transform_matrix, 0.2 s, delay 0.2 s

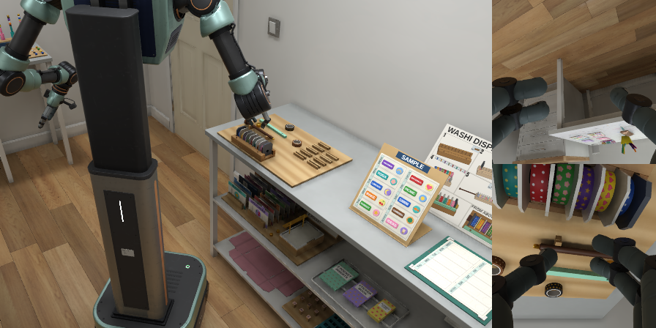R 386 -380 109, 30 -6 -95, 43 90 8, 31, tips 0 -24 146, 12 25 147, -12 23 147. L 207 477 106, -23 49 -84, -95 -28 9, 54, tips 0 42 142, 12 -30 131, -12 -29 131. Base. Camera -1207 -550 943, 83 11 -55, 16 -99 4
right matrix: -0.851 0.431 0.299 0.386 0.435 0.899 -0.057 -0.380 -0.294 0.082 -0.952 0.109; gripper: 0.031; thumb: 0.000 -0.024 0.146; index: 0.012 0.025 0.147; middle: -0.012 0.023 0.147
left matrix: 0.193 -0.954 -0.229 0.207 -0.824 -0.285 0.490 0.477 -0.533 0.094 -0.841 0.106; gripper: 0.054; thumb: 0.000 0.042 0.142; index: 0.012 -0.030 0.131; middle: -0.012 -0.029 0.131
base: 0.000 0.000 0.000

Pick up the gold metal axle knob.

right matrix: -0.396 0.868 0.299 0.413 0.870 0.458 -0.179 -0.378 -0.293 0.189 -0.937 0.109; index: 0.012 0.024 0.146; middle: -0.012 0.022 0.147
left matrix: 0.193 -0.954 -0.229 0.207 -0.824 -0.285 0.490 0.477 -0.532 0.094 -0.841 0.106; gripper: 0.031; thumb: 0.000 0.027 0.130; index: 0.012 -0.021 0.130; middle: -0.012 -0.021 0.131
